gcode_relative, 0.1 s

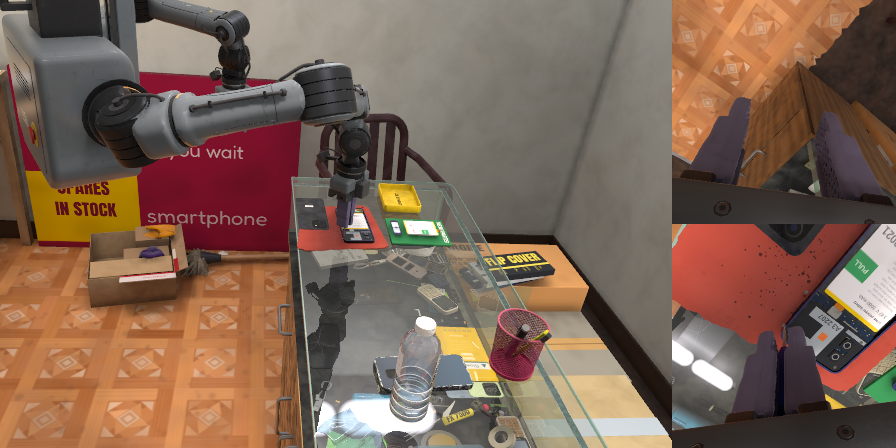R 509 -266 1018, 0 0 -100, 93 38 0, 9. L 472 251 1061, 0 0 -100, 100 0 0, 50. Base. Camera -260 -1246 1723, 52 69 -50, 82 -56 9

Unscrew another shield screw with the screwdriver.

T1 G91 G1 X0.5 Y-0.1 Z3.1 A0.0 B0.0 C0.0 S0.0
